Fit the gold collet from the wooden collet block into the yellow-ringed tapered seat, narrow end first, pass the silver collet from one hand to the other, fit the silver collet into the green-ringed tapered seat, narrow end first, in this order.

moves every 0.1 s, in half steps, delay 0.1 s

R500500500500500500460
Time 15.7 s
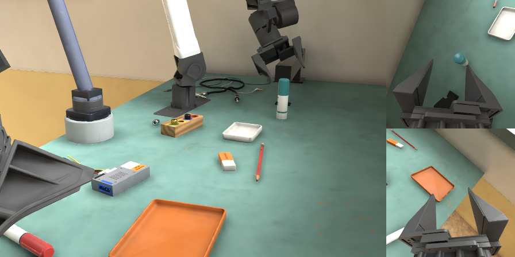C519 R473546353590541516537449422075 L560549506533573440413548511075

R501500508496496498460 L494486504500500498500
R504498522488492495468 L485464511500502496500
R507500540479486492500 L471452508506510494500
R510500555473480488500 L460458499513524489500
R511502559469476488500 L451472490519532486500
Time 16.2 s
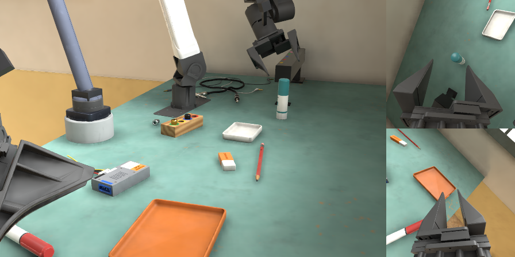C519 R474547357590540517539444427030 L557545507532574440413548513075

R511504559467474487500 L451484488519534486500
R511504559467476487500 L450488482517536489500
R511504561467476487500 L450492480517536489460
R511504561465476487500 L448498476517536491460
R511504561465474487500 L442506473515538493464
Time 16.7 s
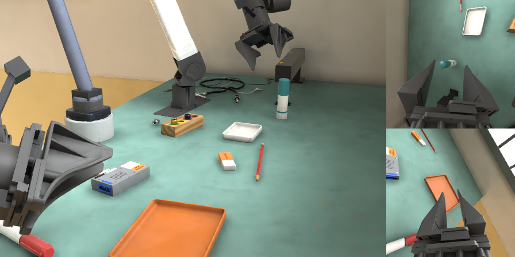C519 R476548373589537527546423456030 L544542502521580443427551545056

R511506559467476489500 L437512471516538495500
R511506557471476488500 L436516475516538495500
R509508559471476490500 L436516479516538495500
R509510559469476490500 L441516485514538495500
R507512560467476491500 L445516486514538495500
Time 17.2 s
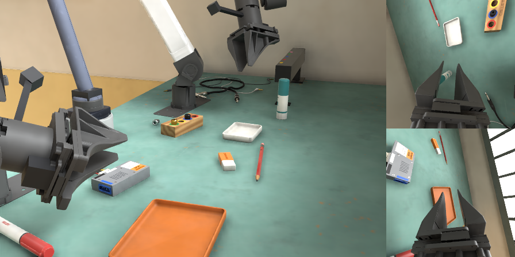C519 R478549387586537536544411486030 L531544496509585448449549571031

R507514558467478491500 L449518490514538495500
R509514557467478493500 L455518492516538495500
R509514559467476493500 L457518491516538495500
R509514557467476491500 L461514493514536495500
R508514556467478491500 L468512497512530495500
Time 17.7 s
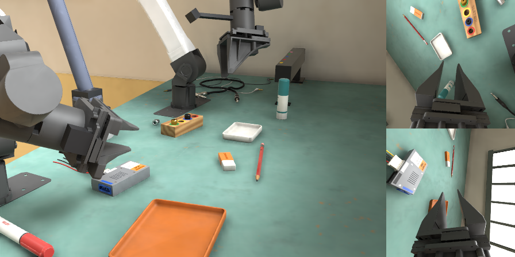C519 R481550402581540543536408518030 L521547492498590456476543587031

R508514556467476491500 L476510498510524495500
R508512556467476491500 L482508499508518495500
R508508556469478488500 L490506501504512498500
R511502557469476486500
R510502555469476486500
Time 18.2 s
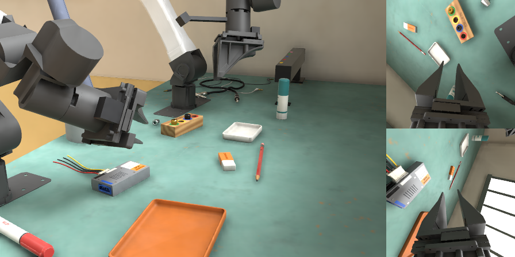C519 R483552415576544547522414545030 L517548491495592460491539591031

R512502555467474485500
R516496555465474483500
R519492559467474483500
R517492561469474482500
R515496559469474484500
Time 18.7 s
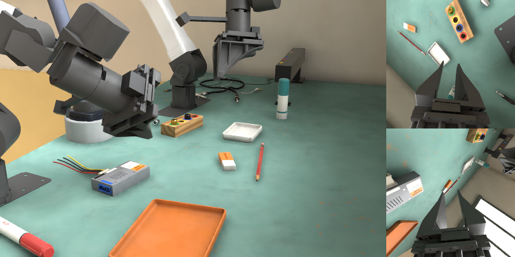C519 R485554430570551550501429570030 L517548491495592460491539592031

R515498559469474484500
R515498561469474484500
R515496561469474484500
R515496561469476484500
R513500561469476486500
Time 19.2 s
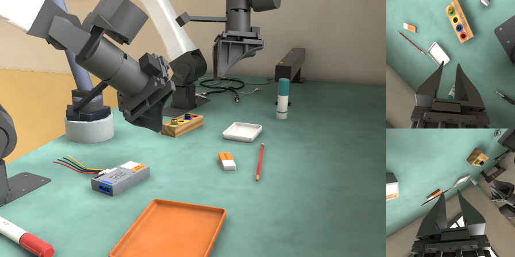C519 R487555445564558550479451584030 L517548491495592460491539592031

R509504559469476488500
R509506559467474491500
R509506557467474491500
R509506557467476489500
R509508557467476489500
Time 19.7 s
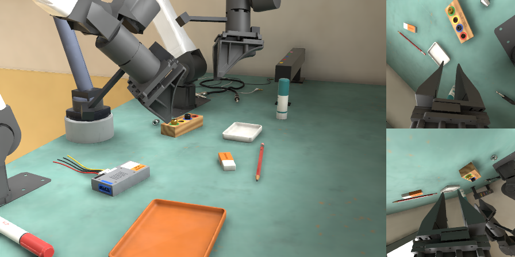C519 R490556459560565547457476587030 L517548491495592460491539592031

R508510554467476491500
R506508546471480492500
R503506536477484494500
R502504526484488495500
R503504514488492497500
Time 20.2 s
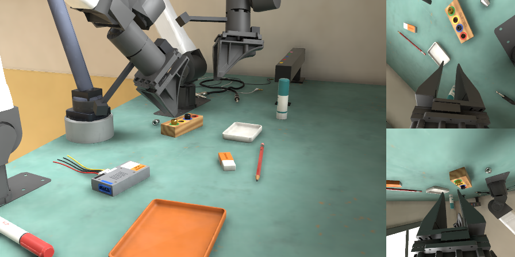C519 R491558470557570543442497581030 L517548491495592460491539592031

hold
R500502504
R500502502
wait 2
R499512514504500502494
R498524526510498503500
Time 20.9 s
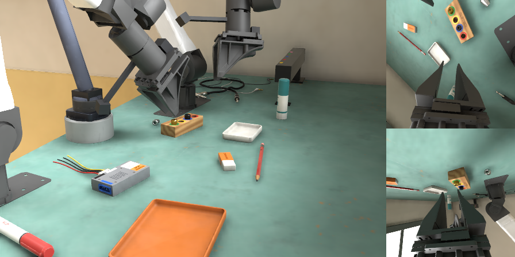C519 R491558471557570543440500580030 L517548491495592460491539592031

R501534532512498505500
R500540526508498505500
R499538516504500504500
R498530506
R498520502
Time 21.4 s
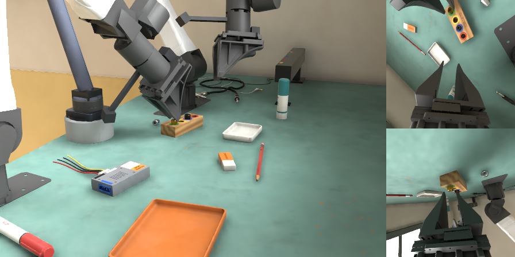C519 R493562477556568548440493580024 L517548491495592460491539592031

hold
hold
hold
hold
R496512500500500502476
hold
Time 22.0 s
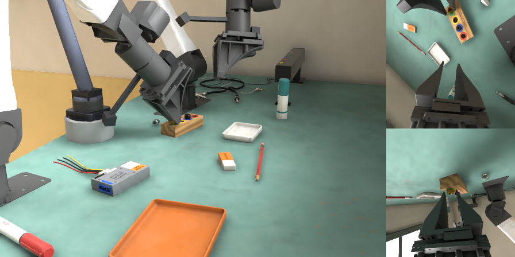C519 R493564477556567548440493580022 L517548491495592460491539592031

hold
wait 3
R498490502502498500500
R498468504504498500500
R496452506
R501442512
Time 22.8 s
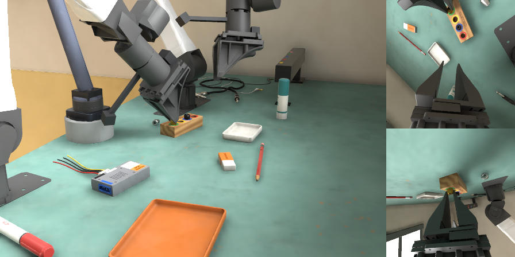C519 R492563477555568548440493580013 L517548491495592460491539592031

R510454521504500498500
R514474529502500500500
R519490533502500500500
R518504531502502500500
R507520517
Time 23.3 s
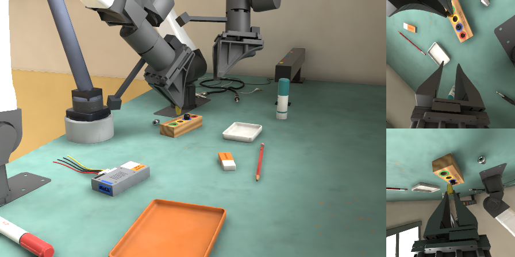C519 R495557481556567549440493579013 L517548491495592460491539592031

R500526506498500500500
R498518502
R498512502
hold
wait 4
R502516494
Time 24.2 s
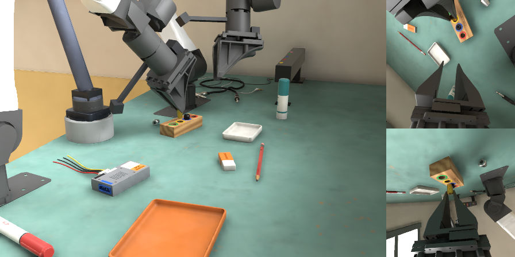C519 R496559482556567548440492580013 L517548491495592460491539592031

R503522490496500498500
R501526492
R502522498
R502522498
R504526496498498500500
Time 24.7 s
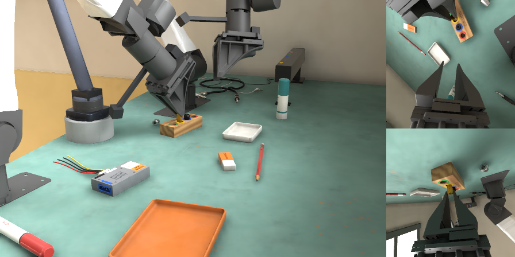C519 R496562482556567548440493579013 L517548491495592460491539592031

R502526498498496500500
R500524496498496502500
R495526490496496504500
R491532485493498507500
R486542479489498509500
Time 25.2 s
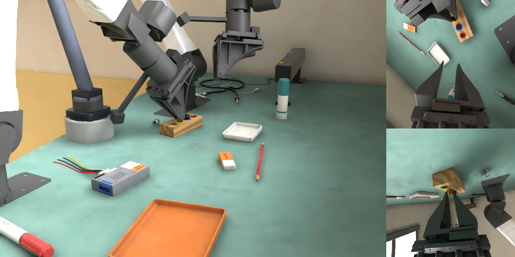C519 R496564482555568549438494578013 L517548491495592460491539592031

R484544477487498509500
R493528487492498505500
R502508496498500500500
R502506498
R502506498
hold
hold
R502506498500500500511
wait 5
R502484500500498500500 L492506503504510496492
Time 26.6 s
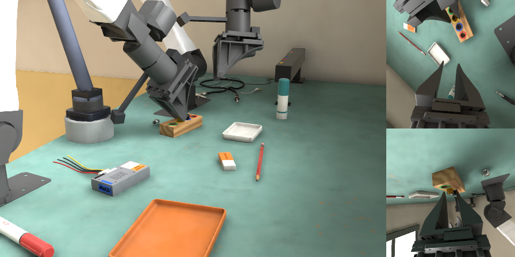C519 R496564482555567549438494578024 L517548491495592460491539592031

R502460502502498498512 L486508501503518492500
R502442502504500498500 L480510500505528490500
R500430496506500496500 L476512500505534486500
R486428473509498493500 L474514500507538485500
R468432446511498491500 L474514500507538485500
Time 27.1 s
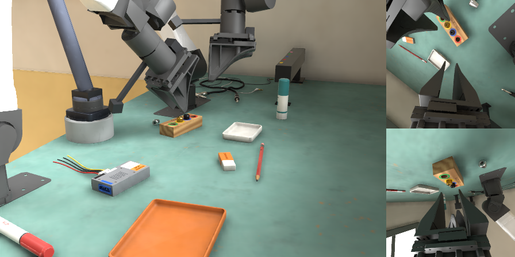C519 R496558481555568549438494578036 L514550491493593464508537593023

R458440425511498491500 L474514500507538485500
R455452417509496491500 L474514500507538483500
R451460414509496491500 L474516500507538485500
R449464416509496493500 L474518502507538485500
R454466423509496493500 L476518502509540487500
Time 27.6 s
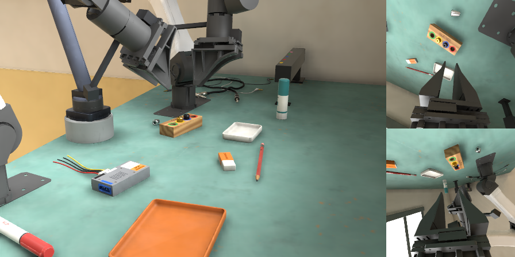C519 R486541464561554558435491576036 L506552491493596472543528586023

R463472437507496493500 L476516500509540485500
R470484452504496496500 L478514500507538485500
R477494466502498500500 L478512498507538485500
R484502479 L480512498507538485500
L480508496505538486500
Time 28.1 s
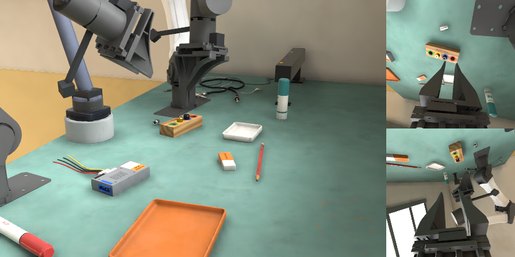C519 R480533453563547562434489574036 L499555491495598481571517568023

L479506492503540486500
L479506490503540486500
L481504489503540486500
L481502489501538486500
L479504490503538486500
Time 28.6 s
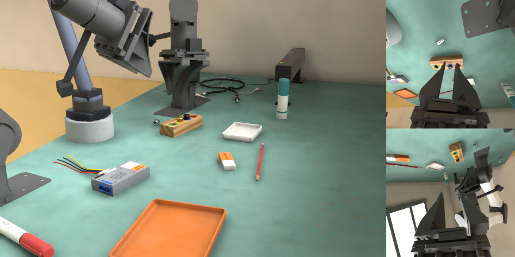C519 R480533452563547562434489574036 L494557492500599487590505543023

L479506490503540486500
L479506492503540488500
L479506492503540488500
L479506492503538488500
L479508492503538488500
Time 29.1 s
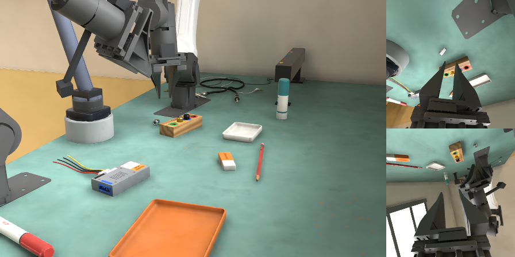C519 R480533452563547562434489574036 L489559492506599491599495515023

L479508492503540488500
L479506492503540488500
L479506492503536488500
L481504491501530490500
L485504491502524494500
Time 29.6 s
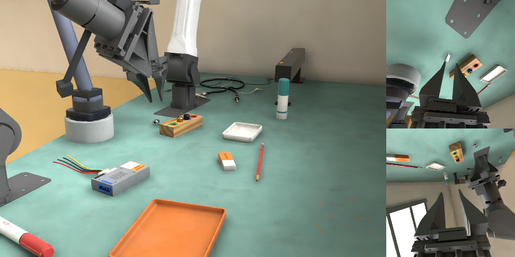C519 R480533452563547562434489574036 L484562493514599494597485481023

L489502489500518496500
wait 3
L495498488
hold
hold
L505514492498504498500
L511528493502504496500
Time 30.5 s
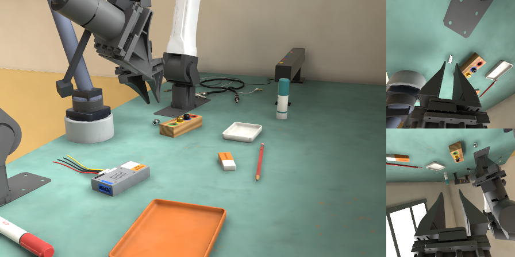C519 R480533452563547562434489574036 L483562493516599495595483473023

L516540497504504496500
L518544497504504496500
L514542499504504496500
L510536499
L508528499
